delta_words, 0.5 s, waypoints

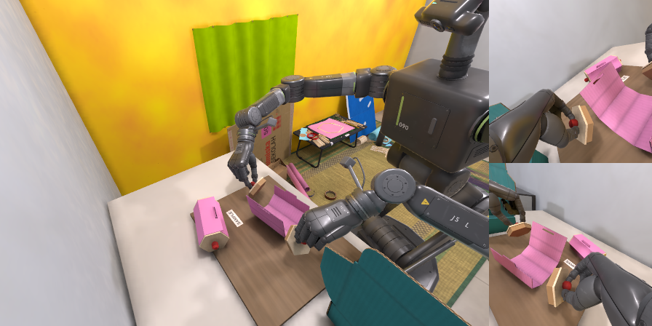R -6 507 562, 25 91 -33, -57 -13 -81, 5, tips 15 31 124, 17 58 126, 7 45 62, -10 43 55, -22 42 51. L 115 483 333, -32 95 4, 90 29 31, 6, tips 15 -31 124, 16 -58 125, 7 -45 63, -10 -43 56, -22 -42 51. Base. Camera 576, -3 60 80, 100 6 0

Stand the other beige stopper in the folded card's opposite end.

R right 4 down 13 near 22 tipnear 10 cw 9 tipright 22 close 5t502512497i502488496m500500500r500499501l500500500 L right 37 down 5 away 36 tipaway 28 ccw 13 tipleft 5 close 6t501488496i502512496m500500500r500500500l501501500 B500500500
